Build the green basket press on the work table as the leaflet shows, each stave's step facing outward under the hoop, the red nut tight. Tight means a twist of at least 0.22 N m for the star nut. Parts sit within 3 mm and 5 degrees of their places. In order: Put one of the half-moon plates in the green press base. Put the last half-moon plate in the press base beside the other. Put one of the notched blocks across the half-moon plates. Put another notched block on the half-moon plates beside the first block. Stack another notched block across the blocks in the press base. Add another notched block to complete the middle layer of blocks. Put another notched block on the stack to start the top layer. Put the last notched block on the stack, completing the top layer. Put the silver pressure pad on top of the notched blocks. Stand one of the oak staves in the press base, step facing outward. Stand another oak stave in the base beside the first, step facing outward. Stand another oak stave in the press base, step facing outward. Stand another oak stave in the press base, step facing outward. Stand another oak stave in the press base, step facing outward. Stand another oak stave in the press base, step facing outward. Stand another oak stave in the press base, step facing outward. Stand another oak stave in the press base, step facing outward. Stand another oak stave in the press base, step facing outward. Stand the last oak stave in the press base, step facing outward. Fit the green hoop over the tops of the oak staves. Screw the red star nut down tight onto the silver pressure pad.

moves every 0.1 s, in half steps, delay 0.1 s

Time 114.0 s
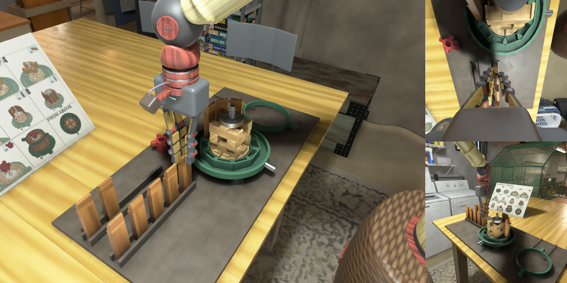C540 R491611367501600500584499446010e576489338

hold
hold
R504494500
R504482500
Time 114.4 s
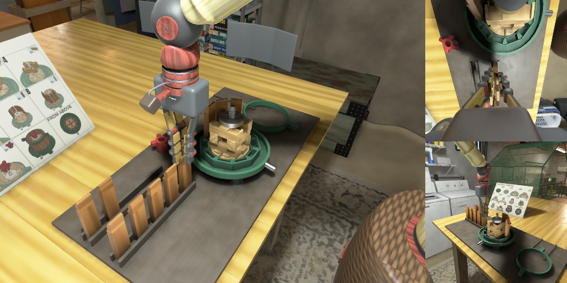C540 R491611367501600500584499446009e576489338

R504456501
R505434509499496502500
R513424527500482500500
R521430549500466500500
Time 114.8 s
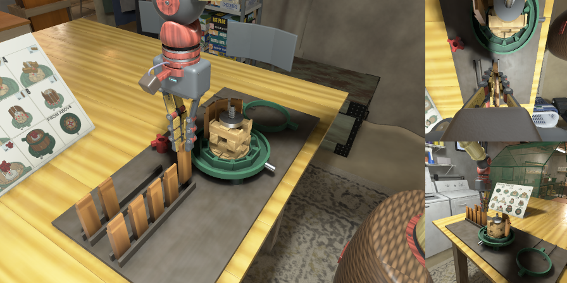C540 R491602368501600500585500447009e580486337

R526454575500450500500
R531480590501440498500
R530496587503442499500
R527500573503452499500
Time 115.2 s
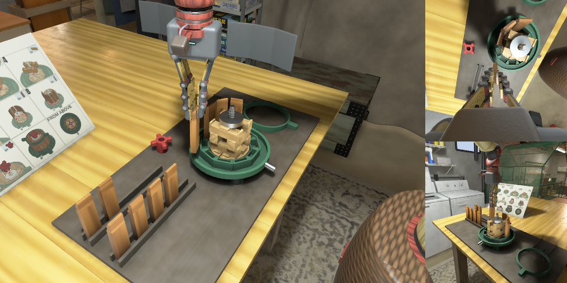C540 R497591385501600499599499485009e584484341

R521502545503468499500
R513502522502482501500
R507504509502492501500
R504506501
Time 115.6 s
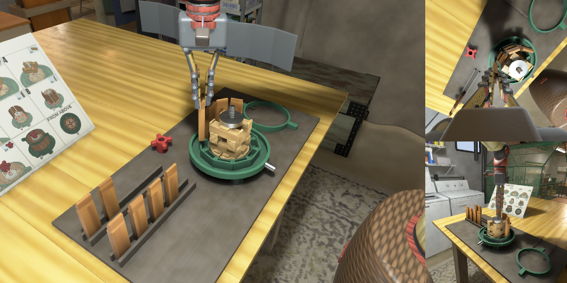C540 R500591394501600500600499506009e584485345

R503512499
R502514501
R504510501
hold
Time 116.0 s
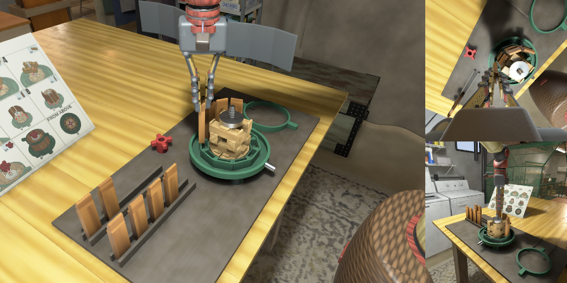C540 R500594394501600500600499506009e584485345

hold
hold
R507504499
R511508500
